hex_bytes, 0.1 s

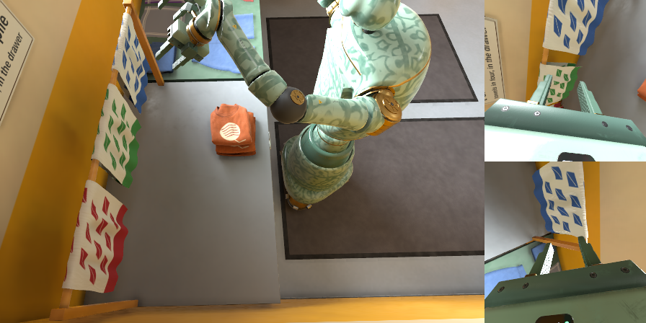R -244 617 822, -76 64 -9, -64 -77 -7, 49. L -225 619 609, -76 64 -8, 64 77 8, 49. Base. Camera 1896, -1 91 41, 100 1 0

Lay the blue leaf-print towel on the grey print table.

8008008008008008008E48008008008008008008D68628147EE
